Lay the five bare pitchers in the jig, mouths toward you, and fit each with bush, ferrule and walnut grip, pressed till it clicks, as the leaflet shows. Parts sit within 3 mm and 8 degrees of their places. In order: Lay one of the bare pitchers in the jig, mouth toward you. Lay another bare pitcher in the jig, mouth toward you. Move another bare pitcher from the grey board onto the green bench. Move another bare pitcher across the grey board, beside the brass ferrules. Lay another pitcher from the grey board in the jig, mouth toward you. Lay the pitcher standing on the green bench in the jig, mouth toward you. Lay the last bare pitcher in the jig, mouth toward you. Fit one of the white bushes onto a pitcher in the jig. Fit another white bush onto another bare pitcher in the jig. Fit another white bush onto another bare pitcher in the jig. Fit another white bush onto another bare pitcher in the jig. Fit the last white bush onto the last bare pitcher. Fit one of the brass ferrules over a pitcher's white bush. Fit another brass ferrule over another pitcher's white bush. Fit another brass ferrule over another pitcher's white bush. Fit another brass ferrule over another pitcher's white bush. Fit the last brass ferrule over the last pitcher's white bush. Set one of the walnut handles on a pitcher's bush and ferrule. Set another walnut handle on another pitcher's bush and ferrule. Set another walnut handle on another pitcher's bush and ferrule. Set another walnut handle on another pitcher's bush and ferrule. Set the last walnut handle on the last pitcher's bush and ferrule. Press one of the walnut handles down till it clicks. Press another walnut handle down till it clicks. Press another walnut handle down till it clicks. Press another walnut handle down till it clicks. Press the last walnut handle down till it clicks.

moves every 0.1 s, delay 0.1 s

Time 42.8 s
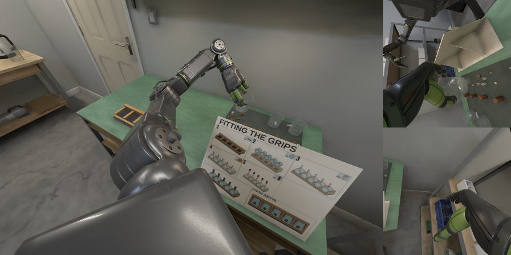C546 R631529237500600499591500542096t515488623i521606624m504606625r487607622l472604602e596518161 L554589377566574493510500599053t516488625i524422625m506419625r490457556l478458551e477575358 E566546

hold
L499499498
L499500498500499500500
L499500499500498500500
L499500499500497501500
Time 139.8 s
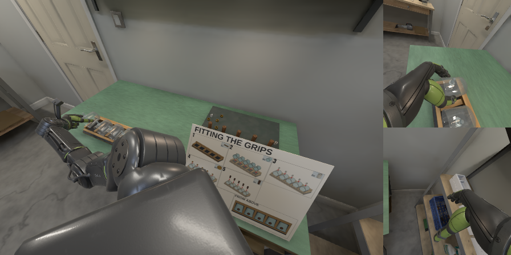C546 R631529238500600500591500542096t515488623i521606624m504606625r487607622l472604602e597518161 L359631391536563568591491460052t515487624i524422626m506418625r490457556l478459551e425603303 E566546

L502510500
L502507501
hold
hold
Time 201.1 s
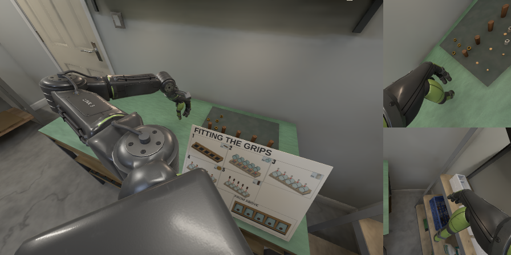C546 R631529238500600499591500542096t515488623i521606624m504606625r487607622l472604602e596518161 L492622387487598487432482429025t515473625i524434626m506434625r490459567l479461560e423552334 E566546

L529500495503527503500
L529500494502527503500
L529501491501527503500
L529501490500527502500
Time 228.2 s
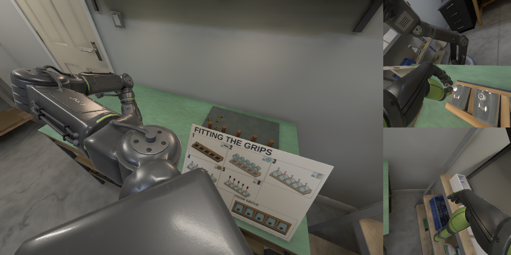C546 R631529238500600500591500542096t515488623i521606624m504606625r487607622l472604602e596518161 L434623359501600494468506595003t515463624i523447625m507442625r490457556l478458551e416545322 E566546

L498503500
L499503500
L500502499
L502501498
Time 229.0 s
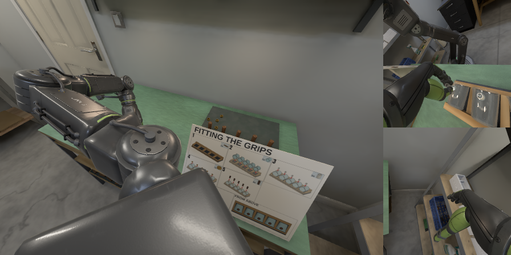C546 R631529238500600500591500542096t515488623i521606624m504606625r487607622l472604602e596518161 L433625358501600494468506595003t515463624i523447625m507442625r490457556l478458551e416547322 E566546

L500504500
L500499500
hold
hold
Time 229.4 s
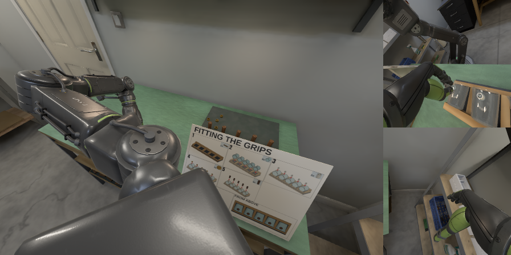C546 R631529238500600500591500542096t515488623i521606624m504606625r487607622l472604602e596518161 L433625359501600494468506595003t515463624i523447625m507442625r490457556l478458551e416547323 E566546

hold
hold
hold
L500494500
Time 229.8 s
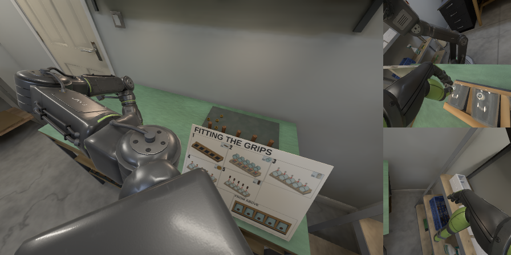C546 R631529238500600500591500542096t515488623i521606624m504606625r487607622l472604602e596518161 L433625359501600494468506595003t515463624i523447625m507442625r490457556l478458551e416547323 E566546

L500489500
L500488499
L500491498
L500494498t501494498m499506497
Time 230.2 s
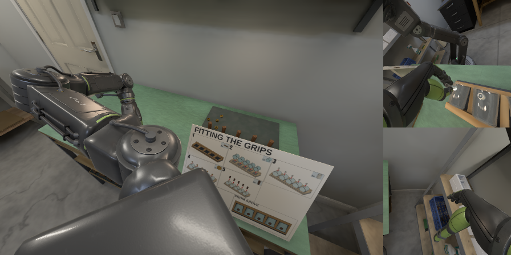C546 R631529238500600500591500542096t515488623i521606624m504606625r487607622l472604602e596518161 L433622359501600494468506595003t515463624i523447625m507442625r490457556l478458551e415545321 E566546

L500496499
hold
hold
hold
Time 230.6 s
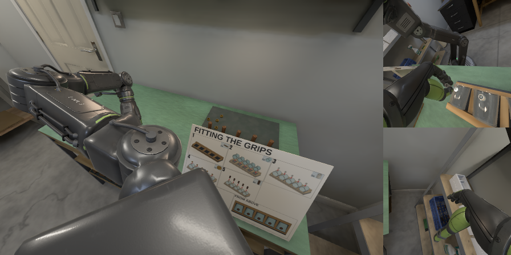C546 R631529238500600500591500542096t515488623i521606624m504606625r487607622l472604602e596518161 L433621359501600494468506595003t515463624i523447625m506443625r490457556l478458551e415545321 E566546

hold
hold
L500501499498500496500
L499502500497500493500
L497503501496500491500
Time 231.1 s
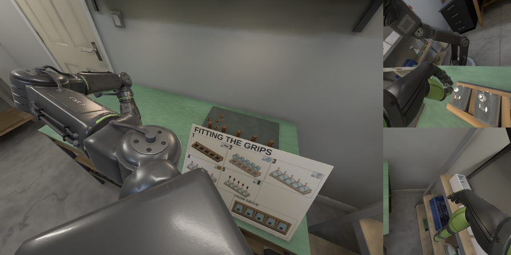C546 R631529238500600500591500542096t515488623i521606624m504606625r487607622l472604602e596518161 L433621359507599491469510594003t515463624i523447625m506443625r490457556l478458551e416546322 E566546

L497504501496500491500
L498503500497500493500
L499501499498500495500
L500500499
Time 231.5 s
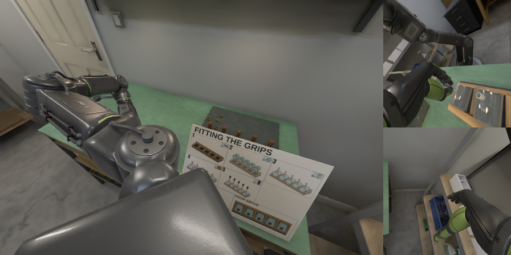C546 R631529238500600500591500542096t515488623i521606624m504606625r487607622l472604602e596518161 L432623359518597487470518594003t515463624i523447625m506443625r490457556l478458551e416550324 E566546

hold
Lt499494498i500502498m500505498
hold
hold
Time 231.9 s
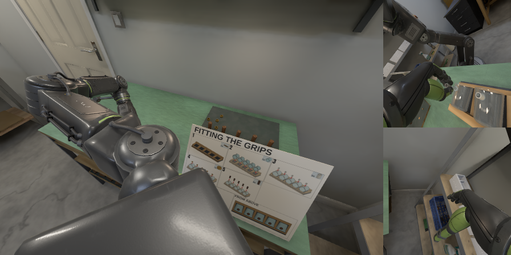C546 R631529238500600500591500542096t515488623i521606624m504606625r487607622l472604602e596518161 L432623359518597486470519594003t515463624i524447624m506443625r490457556l478458551e416550324 E566546

hold
L500499499
L499501499
L498503499
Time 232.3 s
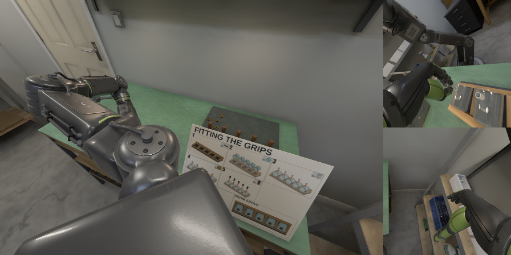C546 R631529238500600500591500542096t515488623i521606624m504606625r487607622l472604602e596518161 L432623359518597486470519594003t515463624i524447624m506443625r490457556l478458551e417551324 E566546

L500503499
L502502499
L503501498501500502500
L504501497502500504500
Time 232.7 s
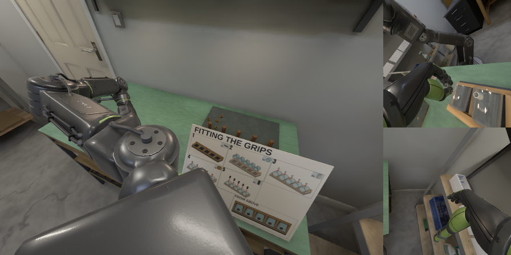C546 R631529238500600500591500542096t515488623i521606624m504606625r487607622l472604602e596518161 L432625359517598487470518594003t515463624i524447624m506443625r490457556l478458551e417551324 E566546

L503501497503500505500
L502501498504500506500
L502502498504500507500
L502503498504500508500
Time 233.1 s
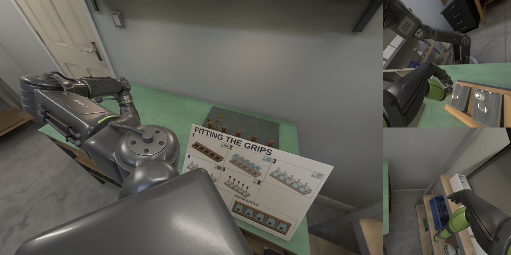C546 R631529238500600500591500542096t515488623i521606624m504606625r487607622l472604602e596518161 L433626358508599492469510595003t515463624i524447624m506443625r490457556l478458551e416549323 E566546

L501503499
L501503500501500502500
L501504500
L501505499
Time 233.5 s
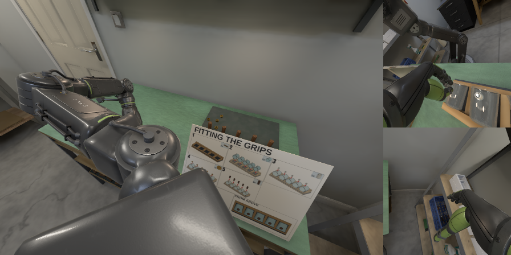C546 R631529238500600500591500542096t515488623i521606624m504606625r487607622l472604602e596518161 L433628358503600494469506595003t515463624i524447624m506443625r490457556l478458551e416548323 E566546

L500504499
L500502499
L501501499
L501501499
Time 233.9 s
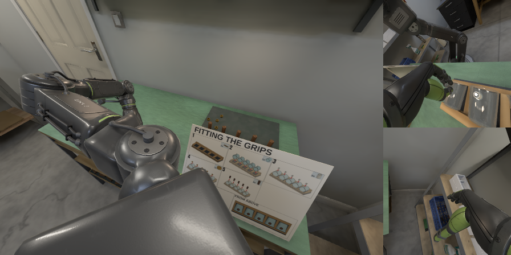C546 R631529238500600500591500542096t515488623i521606624m504606625r487607622l472604602e596518161 L433630358503600494469506595003t515463624i524447624m506443625r490457556l478458551e416549323 E566546

hold
hold
Lt500495499i500501500m500503499
Lt500499500i500501500m500501500
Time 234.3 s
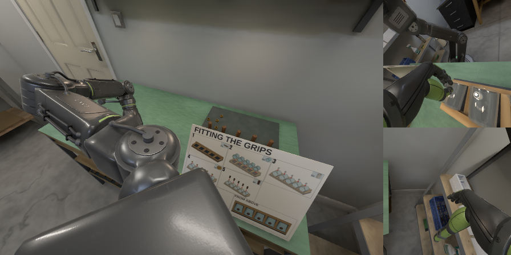C546 R631529238500600500591500542096t515488623i521606624m504606625r487607622l472604602e596518161 L433630358503600494469506595003t515463624i524447624m506443625r490457556l478458551e416549323 E566546

Lt500501500i500499500m500499500
Lt500503500i500496500m500496500
Lt500505500i501493500m500494500
Lt500509500i500487501m500490501r500500503l500501501
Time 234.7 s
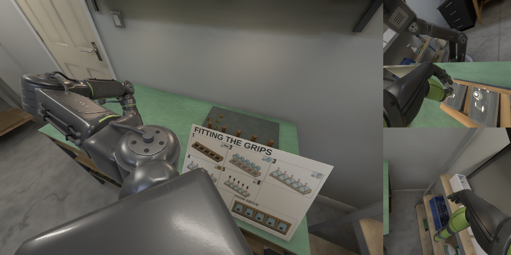C546 R631529238500600500591500542096t515488623i521606624m504606625r487607622l472604602e596518161 L433630358503600494469506595010t515466624i524444624m506439624r490457556l478458551e416549323 E566546

Lt500507500i500490501m500494501r500502506l501502505
Lt500504500r500503507l500502504
Lr500501504l501501506
Lm501500500r500500502
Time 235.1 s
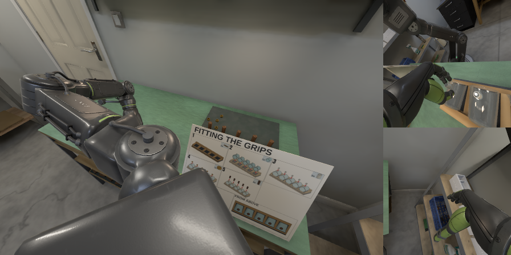C546 R631529238500600500591500542096t515488623i521606624m504606625r487607622l472604602e596518161 L433630358503600494469506595025t515473624i524434625m506433625r490459563l478461556e416549323 E566546

Lr500500502l501500504
Ll500500502
hold
Lr500501501
hold
L500497499
L500488499
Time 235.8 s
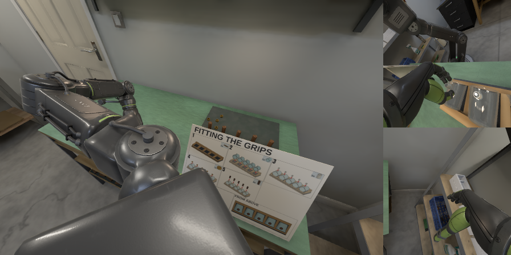C546 R631529238500600500591500542096t515488623i521606624m504606625r487607622l472604602e596518161 L433630358503600494469506595025t515473624i524434625m507433625r490460566l478461559e416549323 E566546

L500476499
L500467499
L500463499
L501464498
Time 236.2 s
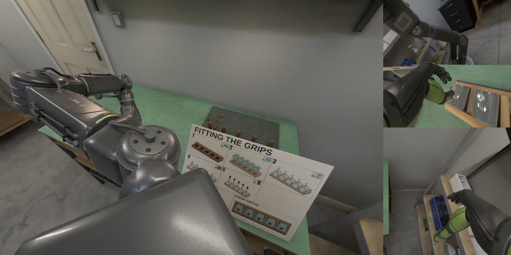C546 R631529238500600500591500542096t515488623i521606624m504606625r487607622l472604602e596518161 L433619358503600494469506595025t515473624i524434625m507433625r490460566l478461559e415544320 E566546

L501469499
L500477499e501487497
L500485499e503486500
L501493499
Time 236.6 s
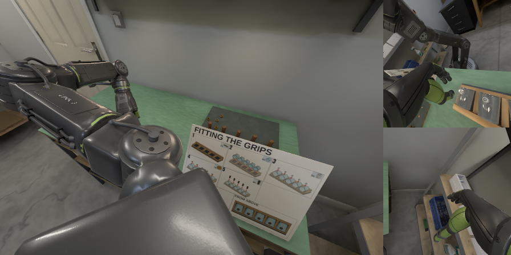C546 R631529238500600500591500542096t515488623i521606624m504606625r487607622l472604602e596518161 L433608358503600494469506595025t515473624i524434625m507433625r490460566l478461559e415538318 E566546

hold
L500499499
hold
hold
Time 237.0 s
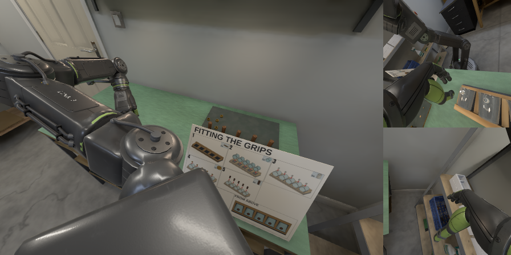C546 R631529238500600500591500542096t515488623i521606624m504606625r487607622l472604602e596518161 L433607358503600494469506595025t515473624i524434625m507433625r490460566l478461559e415537318 E566546

hold
Lt500501501i499497501m500501499
Lt500510502i498487503m499511492
Lt500524502i496474502m498521475
Lt500533499i495468498m499521460
Lt500529497i494475496m500511461
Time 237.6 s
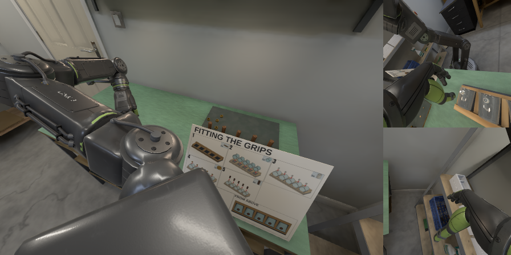C546 R631529238500600500591500542096t515488623i521606624m504606625r487607622l472604602e596518161 L433607358503600494469506595042t515489627i521413628m505451607r490460566l478461559e415537318 E566546

Li497486496m501503479
Li497495498m501500491
Li498498499m501499496
hold
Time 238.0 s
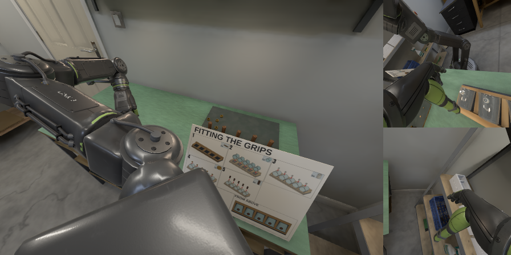C546 R631529238500600500591500542096t515488623i521606624m504606625r487607622l472604602e596518161 L433607358503600494469506595071t515512623i516396624m506457577r490460566l478461559e415537318 E566546

hold
hold
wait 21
L512500503502497497500t500494501i499503501
L525501507503494494500t501484501i500512501
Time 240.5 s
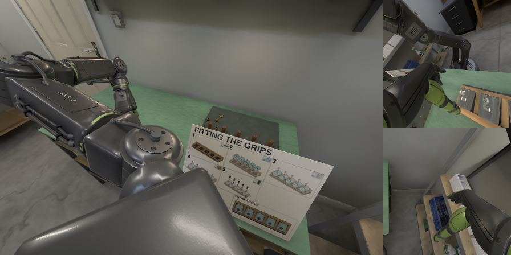C546 R631529238500600500591500542096t515488623i521606624m504606625r487607622l472604602e596518161 L435607359505600496467506594069t515511623i515397625m507456574r490460566l478461559e415538318 E566546

L539503511505491491500t500485500i500512501
L550504514507489488500t500488495i500510497
L556505514507489488500t500489488i500509489
L558505512506489489500t501489484i501512482
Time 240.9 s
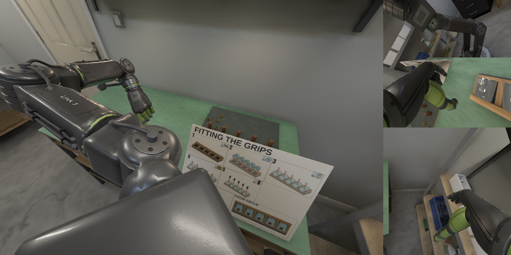C546 R631529238500600500591500542096t515488623i521606624m504606625r487607622l472604602e596518161 L456609365520598506454504589042t515492619i515414622m507456574r490460566l478461559e415544320 E566546

L560505509505489490500t501490487i501510485
L561505506504491492500t501488493i501510493
L562506503503492495500t500496499i500499500
L562506500502493497500t500497499i501503499m500500498r500500499l501500499e514503521
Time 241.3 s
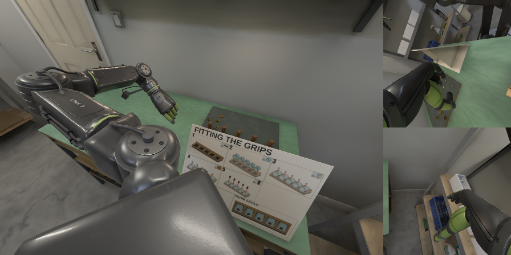C546 R631529238500600500591500542096t515488623i521606624m504606625r487607622l472604602e596518161 L483612369529595515442505582023t517479607i516426608m507456574r490460566l478461559e418549326 E566546

L563505497501495498500t500499500i501505500m499500500r500500501l501500500
L563505493500497500500i500506499r500500501
L562505490498498503500t500498500i500504500m500500501
L562505487497500505500t500501500i500501500
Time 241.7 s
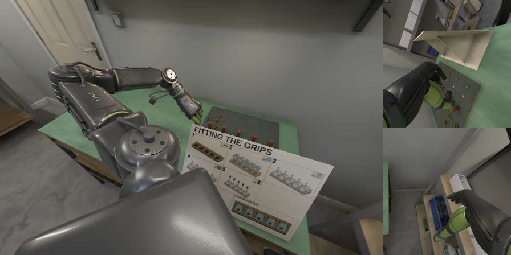C546 R631529238500600500591500542096t515488623i521606624m504606625r487607622l472604602e596518161 L510615367527595515438505578020t517478607i517430608m506456574r490460566l479461559e428549339 E566546

L562505484497501507500t500498499i500503499m500500499r500500499l500500499
L561505482496502509500t500498500i500501500m500500501r500499500l500501500
L559505479494504511500t500498499i500502499m500500499r500500499l500500499
L557507477494505512500t501499500i500499500m500500501r500500501l500500501
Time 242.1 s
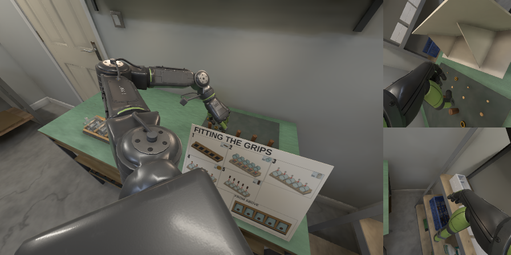C546 R631529238500600499591500542096t515488623i521606624m504606625r487607622l472604602e596518161 L536618360513599507440502580017t517476606i517432607m506456574r490460566l479461559e450554354 E566546

L548514480495504511500
L537523484496503509500i500499501
L521533490498502505500
L508539495499501501500e520510502
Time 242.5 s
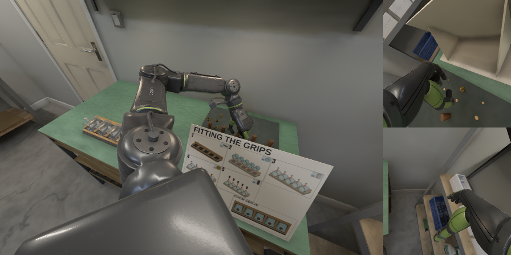C546 R631529238500600499591500542096t515488623i521606624m504606625r487607622l472604602e595518161 L552629353500600500444500583017t518475606i517431608m506456575r490460567l479461560e472561360 E566546

L501539498e515509501
L500535499
L499525499
L499514499
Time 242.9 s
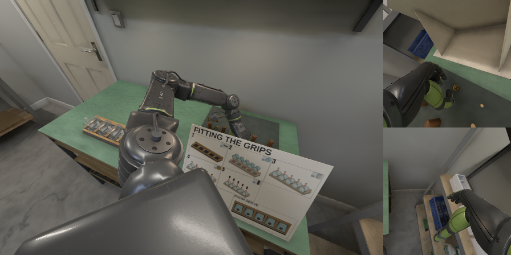C546 R631529238500600500591500542096t515488623i521606624m504606625r487607622l472604602e596518161 L553645353500600500445500583017t518475606i517431608m506456575r490460567l479461560e477565360 E566546

L500507499
L500503499
hold
hold
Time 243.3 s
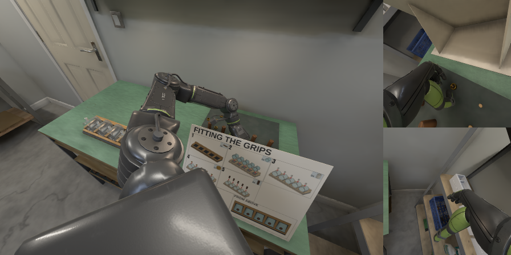C546 R631529238500600500591500542096t515488623i521606624m504606625r487607622l472604602e596518161 L553647353500600500445500583017t518475606i517431608m506456575r490460567l479461560e477566360 E566546

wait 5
L498498498
hold
hold
hold
L499505499
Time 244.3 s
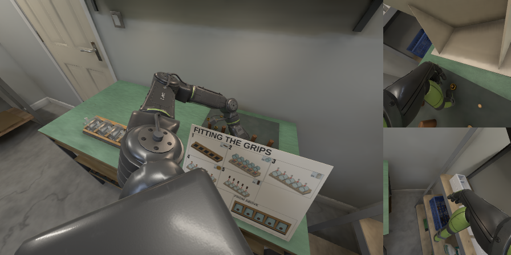C546 R631529238500600500591500542096t515488623i521606624m504606625r487607622l472604602e596518161 L553647352500600500445500583017t518475606i517431608m506456575r490460567l479461560e477566360 E566546

L498511498
L498512498
L499510498
L499508499
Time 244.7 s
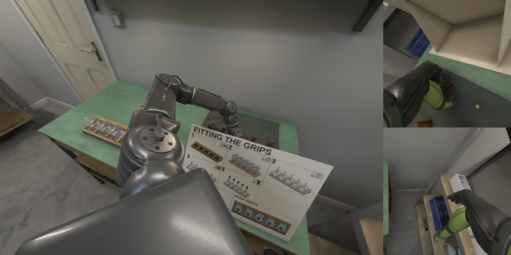C546 R631529238500600500591500542096t515488623i521606624m504606625r487607622l472604602e596518161 L552651352500600500445500583017t518475606i517431608m506456575r490460567l479461560e478568360 E566546

L499507499
hold
L500500499
hold
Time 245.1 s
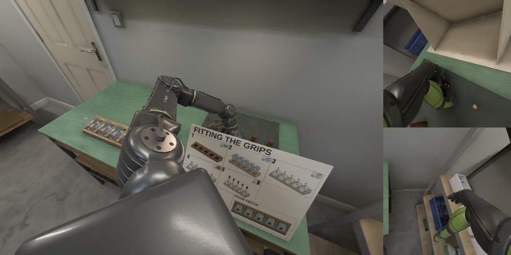C546 R631529238500600500591500542096t515488623i521606624m504606625r487607622l472604602e596518161 L552654352500600500445500583017t518475606i517431608m506456575r490460567l479461560e479569360 E566546

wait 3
L500500499
hold
Li499499500
hold
hold
L499498499t499500500
L499497500t500495500i500504500
Li500504500
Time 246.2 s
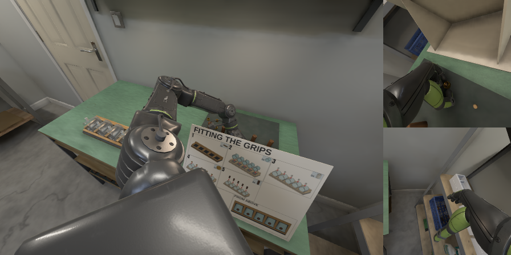C546 R631529238500600500591500542096t515488623i521606624m504606625r487607622l472604602e596518161 L552654352500600500445500583016t517475606i517431607m506456575r490460567l479461560e479569360 E566546

Li500505500
Li500505500
Lt500499500i501505500
Lt500499500i501505500
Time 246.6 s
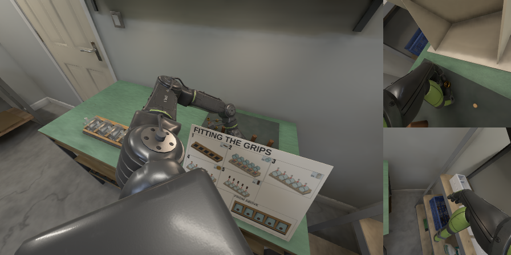C546 R631529238500600499591500542096t515488623i521606624m504606625r487607622l472604602e596518161 L552654353500600500445500583009t518470606i518437608m506456575r490460567l479461560e479569360 E566546

Li500501500
Li500501499m500500499r500500499l500500499
Lt500497498i500503498m500500497r500500497l501500497
Lt501496498i501505498
